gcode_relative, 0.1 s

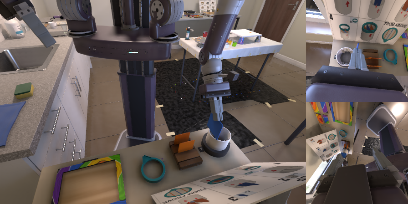R 346 -115 430, -2 41 -91, -69 -67 -28, 94. L 311 418 186, 61 23 -76, 35 -94 0, 1. Base. Camera 733 248 567, -77 -12 -63, -16 99 1

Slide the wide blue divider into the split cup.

T1 G91 G1 X-0.1 Y-0.4 Z0.0
T2 G91 G1 X-1.5 Y1.2 Z-0.3 A0.0 B0.2 C1.2 S0.0
